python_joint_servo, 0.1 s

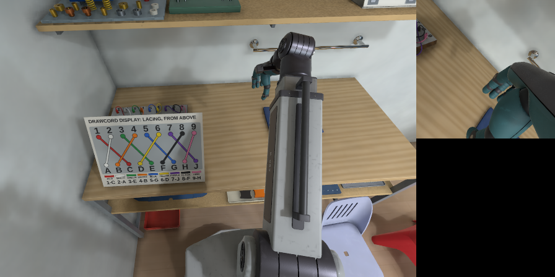R joints 13 114 24 12 -84 -21, 588 -69 1131, -8 -2 -100, 98 17 -8, 59, tips 15 10 122, 21 85 123, 4 85 122, -13 85 119, -28 86 105. Torso joints 635. Base. Head -5 53. Camera 27 165 1606, 60 -5 -80, -8 -100 0
arm.servo_j([0.220, 1.990, 0.024, 0.205, -1.465, -0.358])
arm.gripper.move(0.059)
arm.move_thumb(0.015, 0.010, 0.122)
arm.move_index(0.021, 0.085, 0.123)
arm.move_middle(0.004, 0.085, 0.122)
arm.move_ring(-0.013, 0.085, 0.119)
arm.move_little(-0.028, 0.086, 0.105)
torso.move(0.635)
base.move(0.000, 0.000, 0.000)
head.move(-0.081, 0.929)

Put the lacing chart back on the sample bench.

finish()
